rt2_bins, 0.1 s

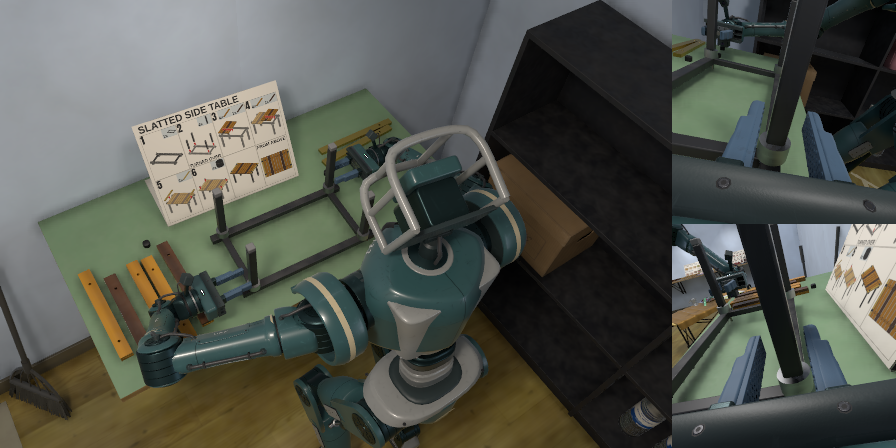R 529 -144 98, 4 100 0, 100 -4 0, 36. L 357 248 98, -4 -100 0, -100 4 0, 36. Base. Camera -361 558 1416, 45 -37 -81, -55 -83 7

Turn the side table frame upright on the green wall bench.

0 128 132 128 128 128 128 172 128 122 128 128 128 128 172 128 128 128
